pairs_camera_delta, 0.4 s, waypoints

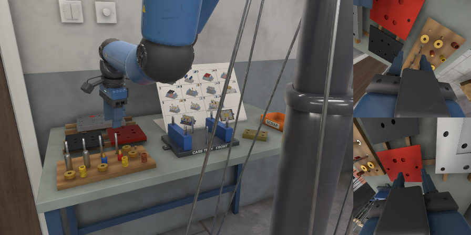R -227 -14 983, 10 99 8, -35 -4 93, 47. L -209 9 790, -13 88 46, 63 43 -65, 46. Base. Camera 384, -1 -95 -31

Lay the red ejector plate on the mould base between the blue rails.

R: position x=+0 y=+7 z=+3 rotation rx=+0.2 ry=-0.5 rz=+0.2 | L: position x=+23 y=+0 z=+72 rotation rx=+1.6 ry=+14.3 rz=+5.6 | base forward=+0 left=+0 turn_left=+0.0
